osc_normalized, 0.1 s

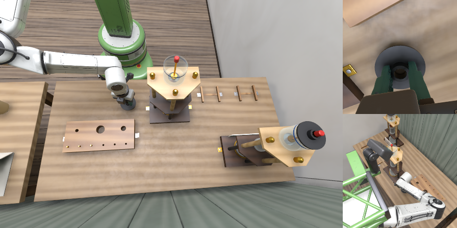R 659 221 767, 0 0 -100, -13 -99 0, 29. Base. Camera 964 424 1541, -31 4 -95, -7 100 7

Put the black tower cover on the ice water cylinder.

[-0.001, 0.004, 0.154, 0.000, 0.000, 0.000, 1.00, 0.000, 0.000, 0.000]
